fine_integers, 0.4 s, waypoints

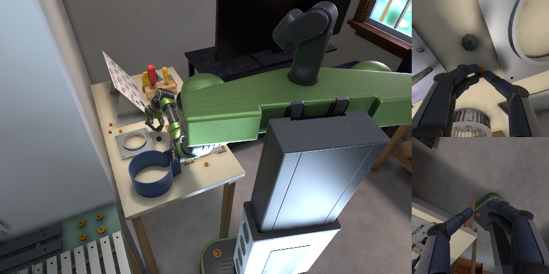R 481 -179 941, 0 0 -100, -56 -83 0, 24, tips 0 -21 146, 12 20 147, -12 20 147. L 649 409 840, 1 0 -100, 24 97 0, 7, tips 0 14 145, 12 -11 146, -12 -9 146. Base. Camera -462 300 1867, 70 -11 -71, -14 -99 1
48148,-17858,94074,29994,-9272,-27,2429,0,-2142,14567,1151,1994,14673,-1151,2000,14669,64886,40853,83995,3771,31122,-14,651,0,1359,14483,1152,-1136,14626,-1151,-867,14623,0,0,0

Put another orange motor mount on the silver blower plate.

48110,-17891,94061,29998,-9274,-28,2477,0,-2117,14561,1151,2004,14668,-1151,2010,14671,64111,33095,96039,3775,31136,-32,0,0,570,14224,1151,-475,14366,-1151,-268,14413,0,4,1
